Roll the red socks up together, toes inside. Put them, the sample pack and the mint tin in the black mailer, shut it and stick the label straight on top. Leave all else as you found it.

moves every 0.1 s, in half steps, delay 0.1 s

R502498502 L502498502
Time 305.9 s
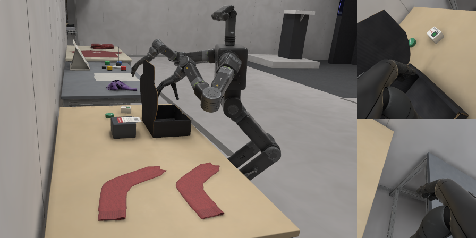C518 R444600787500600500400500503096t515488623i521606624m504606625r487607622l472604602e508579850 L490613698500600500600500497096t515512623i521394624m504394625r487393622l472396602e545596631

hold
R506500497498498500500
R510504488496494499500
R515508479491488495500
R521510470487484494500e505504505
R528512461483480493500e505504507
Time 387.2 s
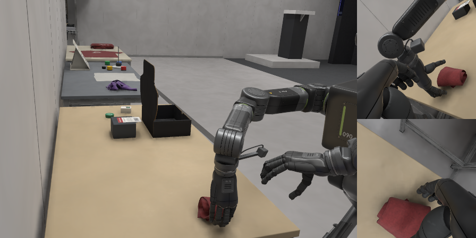C518 R540630462486574565516567427096t515490624i521605624m504604625r487604622l473599605e569567518 L572601436465592518582540458060t515491624i521415626m504416625r488415621l473414610e672606397

R499446504483502497500
R493460517471502495500
R489480530460504492500
R486492539452504490500
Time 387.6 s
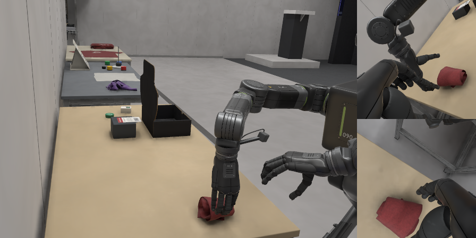C518 R540621462488583555517556419096t515490624i521603625m504603625r487604622l473599605e564562530 L573601436465592519582540458060t515491624i521415626m504416625r488415621l473414610e672606397

R486502541447504488500
R487504543445504489500
R486506541448504490500e484538622
R486504539450504490500
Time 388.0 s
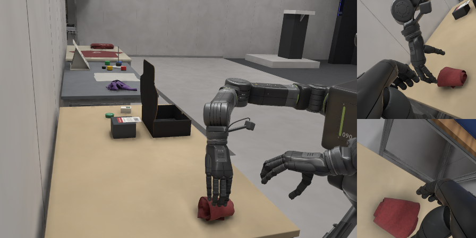C518 R537622468495597524517524405096t515490624i521603625m504603625r487604622l473599605e558569555 L572601436465592518582540458060t515491624i521415626m504416625r488415621l473414610e672606397

R489504532458504491500
R494504523468502493500
R498502514481500497500
R499500506492500499500
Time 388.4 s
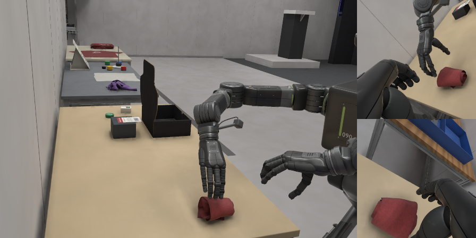C518 R535623473500600500516500401096t515490624i521603625m504603625r487604622l473599605e558574567 L572601437465592518582540458060t515491624i521415626m504416625r488415621l473414610e672606397

hold
R502498500
hold
hold
hold
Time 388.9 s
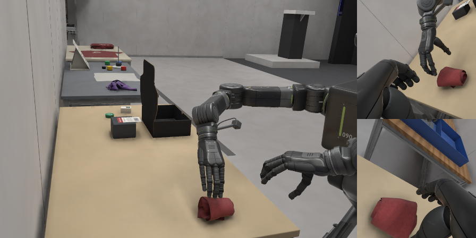C518 R535623473500600497516497401096t515490624i521603625m504603625r487604622l473599605e558575570 L572601437465592518582540458060t515491624i521415626m504416625r488415621l473414610e672606397

hold
R502496500
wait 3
R508498497
R513498494
R518498489
R520498487
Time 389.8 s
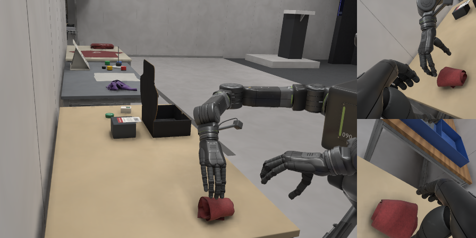C518 R536623472500600497516497401096t515490624i521603625m504603625r487604622l473599605e558575569 L572601437465592518582540458060t515491624i521415626m504416625r488415621l473414610e672606397

R520498487
R518498489
hold
hold
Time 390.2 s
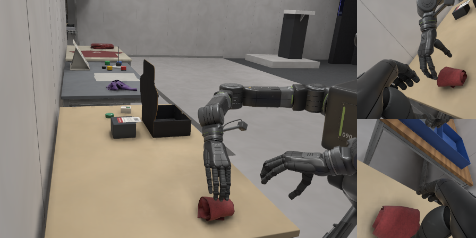C518 R540623470500600497516497401096t515490624i521603625m504603625r487604622l473599605e558575568 L572601436465592518582540458060t515491624i521415626m504416625r488415621l473414610e672606397

hold
R502510502t500505501i500496501m500497500r500498500l499496502
R502528502t500508501i500494501m500495500r500496500l499495503
R502550502i500494500m500495500r500496500l500495502
R502560500t500504500m500495500r500496500l500496502e503524495
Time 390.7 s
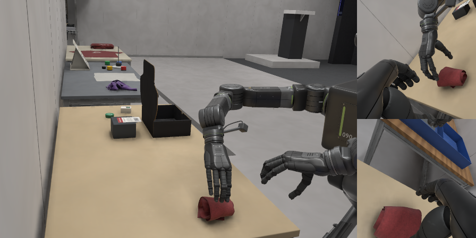C518 R540627470501600497516497401088t515496625i521598626m504600625r487601622l472594607e558577568 L572601437465592518582540458060t515491624i521415626m504416625r488415621l473414610e672606397

R502562500t500504500i500497500m500495500r500495500l500497501e503524493
R502554502i500496500m500495500l500492501e503522495
R502546502t500504500i500495500m500495500r500495500l500493501e501522496
R502534502t500504500m500495500r500495500l500494500
